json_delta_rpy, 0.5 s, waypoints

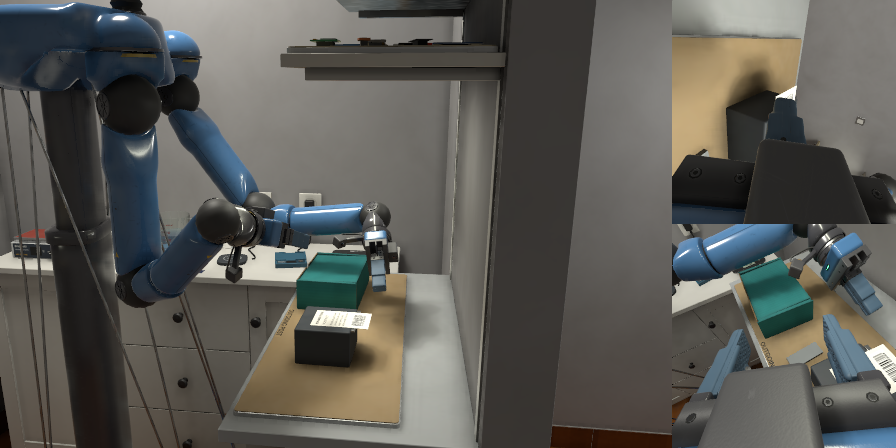R 368 -211 238, 48 79 -38, 86 -52 2, 76. L 564 -191 126, -6 -89 -45, -16 -44 88, 0. Base. Camera 407 -1356 562, 5 97 -25, 100 -6 0

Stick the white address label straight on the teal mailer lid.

{"right": {"position": {"x": -0.1, "y": 0.1, "z": -41.2}}, "left": {"position": {"x": -0.3, "y": 0.0, "z": -41.3}}, "base": {"forward": 0.2, "left": 0.0, "turn_left": 0.0}}
